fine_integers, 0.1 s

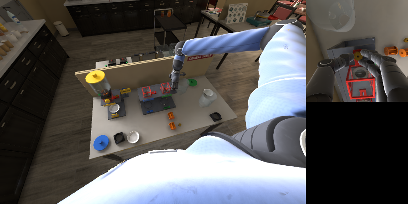R 711 -372 206, 0 0 -100, -98 19 0, 14, tips 0 -19 176, 15 19 177, -15 15 177. Base. Head -15 56. Camera 127 -27 927, 54 -14 -83, -26 -97 0
71071,-37197,20606,-20012,24170,-47,1373,0,-1898,17619,1517,1927,17747,-1517,1522,17711,0,0,0,-2605,9767

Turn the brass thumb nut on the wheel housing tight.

71021,-37455,20753,-19908,24257,-29,1623,0,-2098,17619,1517,2127,17748,-1517,1722,17711,4,4,0,-2603,9766
